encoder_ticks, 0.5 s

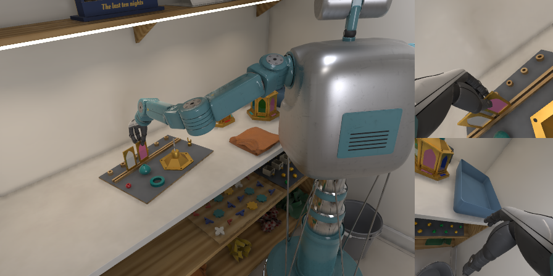R joints 10 26 -5 139 19 -101 23, 399 -253 142, 0 0 -100, 100 0 0, 96, tips 15 -12 123, 21 106 124, 4 106 125. L joints 118 126 -118 89 62 -45 24, 217 743 114, 2 2 -100, -65 -76 -3, 0, tips 15 -39 125, 22 -54 126, 4 -54 126. Torso joints 349. Base. Camera -878 512 733, 87 -4 -50, -8 -100 -6
2161,2339,1986,3628,2259,895,2308,96,15,-12,123,21,106,124,4,106,125,3394,3479,708,3065,2753,1541,2325,0,15,-39,125,22,-54,126,4,-54,126,349,0,0,2048

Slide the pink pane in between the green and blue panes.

2160,2339,1987,3627,2259,895,2308,96,15,-12,123,21,106,124,4,106,125,3357,3476,785,3098,2775,1483,2319,0,16,-51,120,21,-48,123,4,-49,124,349,0,0,2048
